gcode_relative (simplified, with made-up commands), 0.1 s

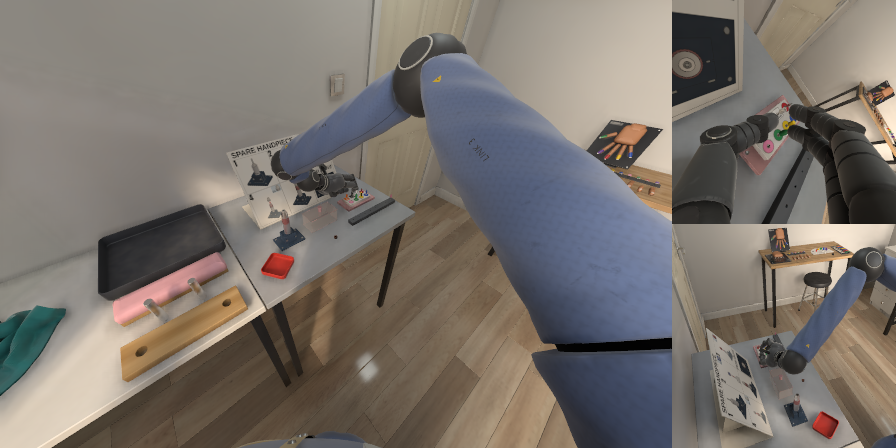R 964 26 84, 70 -50 -52, -12 -79 60, 12, tips 0 -19 177, 15 16 178, -15 16 178. Base. Camera 141 8 598, 75 6 -66, 9 -100 0

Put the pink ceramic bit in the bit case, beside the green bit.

G91 G1 X0.9 Y-22.5 Z4.2 A0.3 B1.7 C2.0 S10.8
